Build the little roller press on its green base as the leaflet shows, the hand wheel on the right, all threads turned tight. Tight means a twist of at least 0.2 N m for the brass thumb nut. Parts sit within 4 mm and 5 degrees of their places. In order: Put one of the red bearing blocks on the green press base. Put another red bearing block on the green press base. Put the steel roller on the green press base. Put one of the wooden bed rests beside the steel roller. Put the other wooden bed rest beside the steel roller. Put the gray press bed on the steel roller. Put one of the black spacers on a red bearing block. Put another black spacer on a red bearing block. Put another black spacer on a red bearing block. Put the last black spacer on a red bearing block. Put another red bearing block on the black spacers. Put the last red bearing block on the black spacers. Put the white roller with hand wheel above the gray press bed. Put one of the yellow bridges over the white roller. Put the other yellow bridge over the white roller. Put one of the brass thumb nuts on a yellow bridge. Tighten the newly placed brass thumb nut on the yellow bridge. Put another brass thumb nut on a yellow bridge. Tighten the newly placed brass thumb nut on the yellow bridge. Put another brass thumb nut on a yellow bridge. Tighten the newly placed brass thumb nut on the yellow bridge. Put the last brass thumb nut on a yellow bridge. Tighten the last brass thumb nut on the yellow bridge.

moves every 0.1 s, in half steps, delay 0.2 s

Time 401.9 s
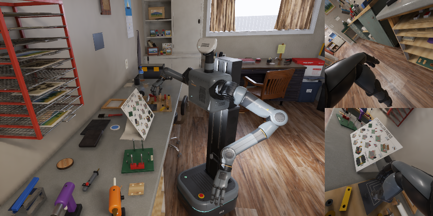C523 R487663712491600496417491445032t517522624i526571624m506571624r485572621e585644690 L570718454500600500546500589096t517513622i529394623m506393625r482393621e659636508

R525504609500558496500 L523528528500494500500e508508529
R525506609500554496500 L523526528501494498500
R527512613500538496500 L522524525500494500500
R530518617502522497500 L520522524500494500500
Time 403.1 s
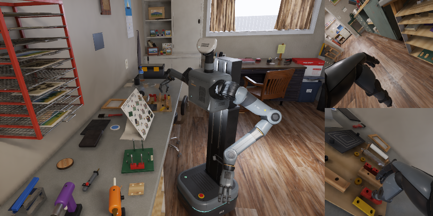C523 R502683771497600499400497501032t517522624i526571624m506571624r485572621e573640698 L582732469500600499534501594096t517513622i529394623m506393625r482393621e662642527

R500500500 L500500500
hold
Rt500503500i500498500m500498500r500497500
Rt500504499i500499500m500499500
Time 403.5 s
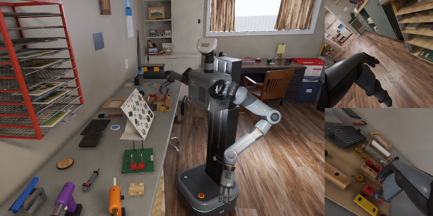C523 R503686771498600500400498501032t517522624i526571624m506571624r485572621e573641698 L583733469500600500533500594096t517513622i529394623m506393625r482393621e662642528

Rt500511498i500496499m500498499
Rt500501500i500501500m500501500
Rt500506499i500497500m500498500
Rt500496501i500501501m500499501
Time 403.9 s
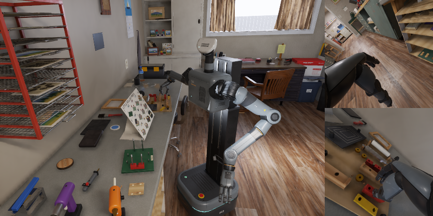C523 R503686771498600500400498501023t517529623i525568624m506569624r485569621e573641698 L583733469500600500533500594096t517513622i529394623m506393625r482393621e662642528

Rt500502500i500499500m500499500
R501504498t500496501
R503508499
R503512499
R503512499
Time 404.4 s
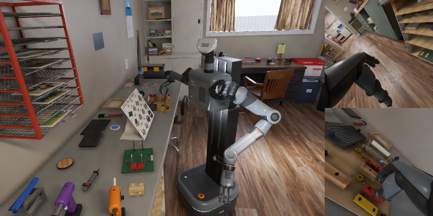C523 R503686771498600500400498501024t517527623i525568624m506568624r485569621e573641698 L583733469500600500533500594096t517513622i529394623m506393625r482393621e662642528

R504510500
R504510500
R503512499502500501500
R503512499
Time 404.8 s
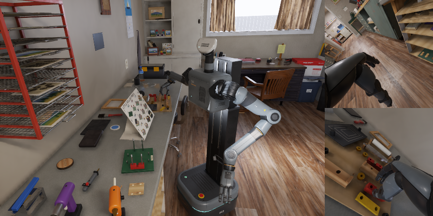C523 R504689771498600500400498501026t517526624i525568624m506568624r485569621e573642697 L583733469500600500533500594096t517513622i529394623m506393625r482393621e662642528

R503510499
R502510501
R502510501
R500510500
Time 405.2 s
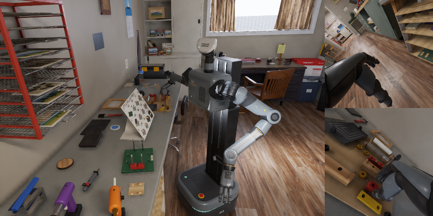C523 R504691771497600501400497501026t517526624i525568624m506568624r485569621e573643696 L583733469500600500533500594096t517513622i529394623m506393625r482393621e662642528

R500512500
R500512500
R500510500
R500508500
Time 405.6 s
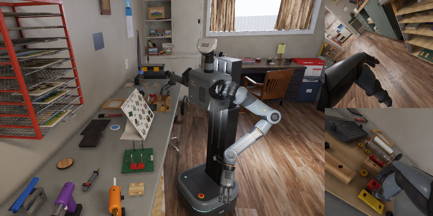C523 R504694771497600501400497501026t517526624i525568624m506568624r485569621e572643696 L583733469500600500533500594096t517513622i529394623m506393625r482393621e662642528

Rm500500501
hold
hold
Rt500505500i500497501m500495500r500494500
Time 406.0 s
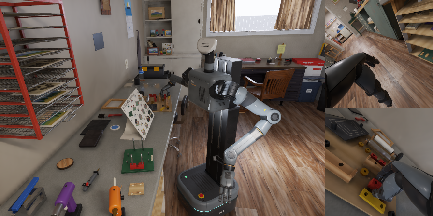C523 R504695771497600500400497501025t517526624i525568624m506568625r485569621e572644696 L583733469500600500533500594096t517513622i529394623m506393625r482393621e662642528

R500500500500502500500m500494500
Ri500496500m500494500r501494500
R500498500500498500500t500499500i499493500m500494500r501494500
Rm500499500r500499500
